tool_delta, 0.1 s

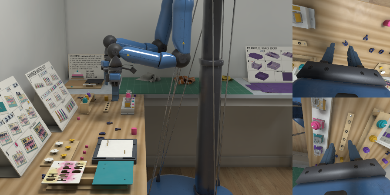R -194 389 1962, 0 100 0, -91 0 -42, 40. L -146 411 1700, 0 100 0, 0 0 -100, 40. Base. Camera 536, 0 23 97, 100 -1 0

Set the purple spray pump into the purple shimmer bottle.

R468540512499499451500 L500500500 B500500500
